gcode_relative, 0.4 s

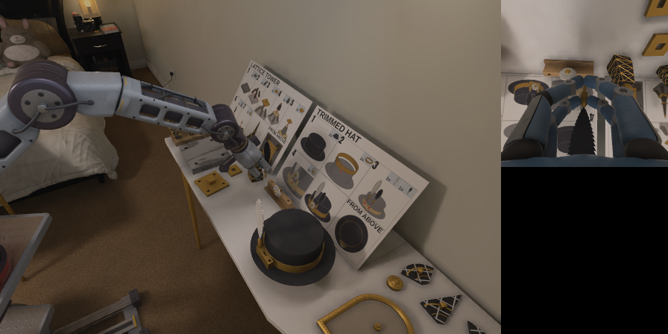R 1072 265 117, 43 22 -87, -48 88 -1, 0, tips 18 -7 146, 18 6 146, -18 11 147, -18 -13 147. Base. Camera 989 -468 764, 5 76 -65, 100 -8 -1

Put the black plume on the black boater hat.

G91 G1 X-41.9 Y-77.3 Z11.7 A-0.4 B-0.2 C0.0 S0.0
